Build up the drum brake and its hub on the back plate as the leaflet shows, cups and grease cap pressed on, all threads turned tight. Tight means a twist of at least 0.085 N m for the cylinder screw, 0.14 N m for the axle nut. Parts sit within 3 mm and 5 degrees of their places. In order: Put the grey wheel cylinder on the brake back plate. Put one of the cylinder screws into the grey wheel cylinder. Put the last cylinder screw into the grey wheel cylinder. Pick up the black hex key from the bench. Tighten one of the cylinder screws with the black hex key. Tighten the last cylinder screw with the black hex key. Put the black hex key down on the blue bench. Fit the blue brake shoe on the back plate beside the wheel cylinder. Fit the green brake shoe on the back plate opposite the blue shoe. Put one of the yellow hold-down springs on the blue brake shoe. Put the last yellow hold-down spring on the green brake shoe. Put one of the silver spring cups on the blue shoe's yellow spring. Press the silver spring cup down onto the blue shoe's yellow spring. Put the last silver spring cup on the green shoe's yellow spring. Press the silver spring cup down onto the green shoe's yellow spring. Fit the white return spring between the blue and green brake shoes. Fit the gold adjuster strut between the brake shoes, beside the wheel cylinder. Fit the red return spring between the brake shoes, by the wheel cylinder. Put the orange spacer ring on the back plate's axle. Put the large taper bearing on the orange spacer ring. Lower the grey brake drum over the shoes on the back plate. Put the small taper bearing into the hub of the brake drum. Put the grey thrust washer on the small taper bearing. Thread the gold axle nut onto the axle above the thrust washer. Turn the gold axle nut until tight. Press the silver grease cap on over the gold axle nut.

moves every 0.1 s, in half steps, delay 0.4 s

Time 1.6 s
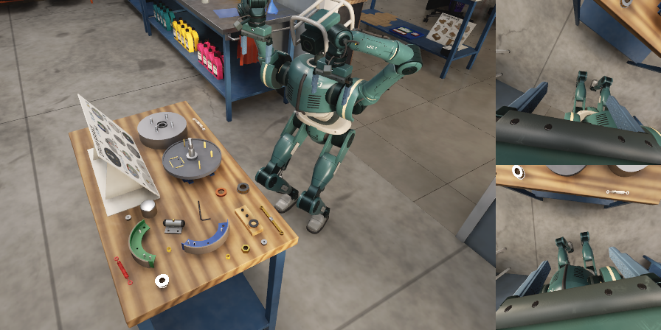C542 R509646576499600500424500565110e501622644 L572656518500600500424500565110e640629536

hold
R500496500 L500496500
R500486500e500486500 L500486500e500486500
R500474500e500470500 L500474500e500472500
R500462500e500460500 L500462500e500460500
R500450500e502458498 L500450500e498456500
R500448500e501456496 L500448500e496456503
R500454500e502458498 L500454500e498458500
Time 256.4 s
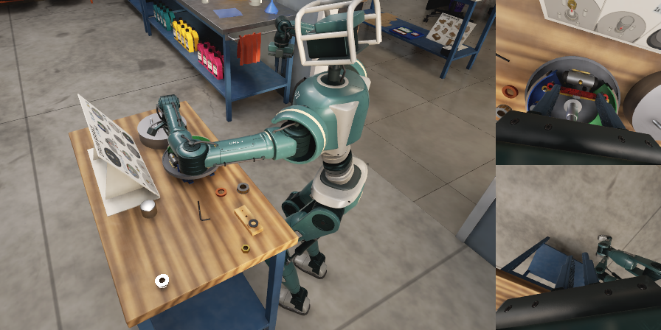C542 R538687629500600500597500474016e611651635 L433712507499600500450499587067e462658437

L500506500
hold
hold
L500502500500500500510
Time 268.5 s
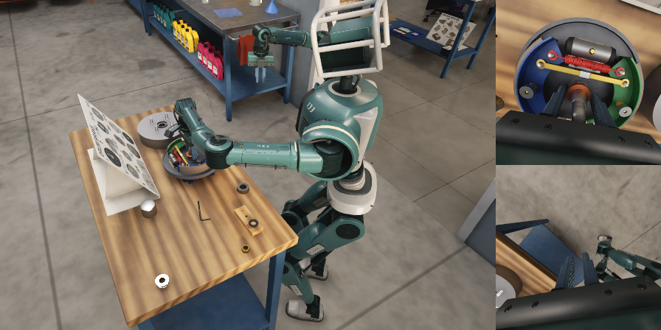C542 R515687605500600500600500500016e583652629 L445719514499600500450500587047e480661447

L592500457500498498504e504494432
L592506445500496498500
L586504435500496498503
L581502430
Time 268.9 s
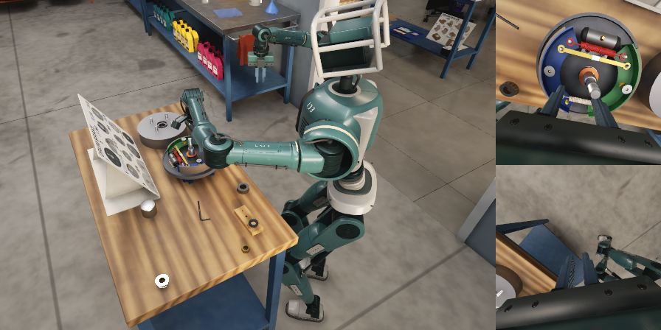C542 R515687605500600500600500500016e583652629 L455708513499600500449500586051e480656442

L578508429500498498500
L578516429
L572534436500496498505
L561554444e519520450
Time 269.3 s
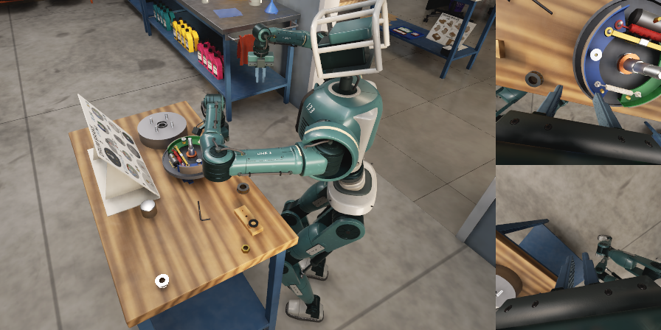C542 R515687605500600500600500500016e583652629 L474709502499600500447499585058e481655427

L543562460500498498500
L523556480500498498500
L509540492
L504518497
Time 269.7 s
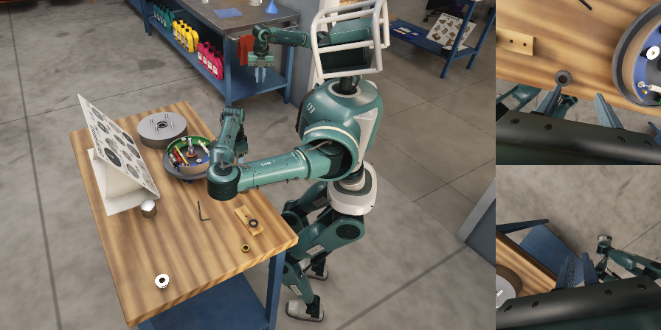C542 R515687605500600500600500500016e583652629 L490712487499600501445499584063e485658412

L502504500
hold
hold
hold
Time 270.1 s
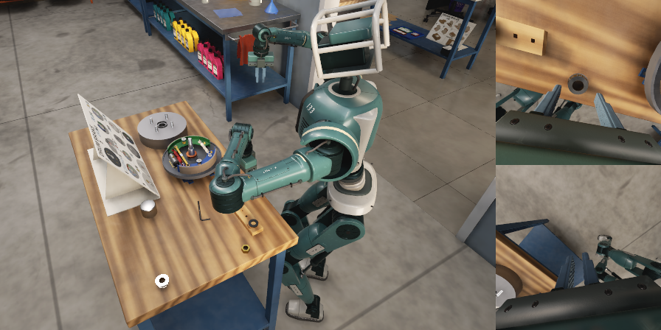C542 R515687605500600500600500500016e583653629 L496724482500600500444500583063e488663407

hold
L498516500
L498530500
L498536500
L498534502500498500500
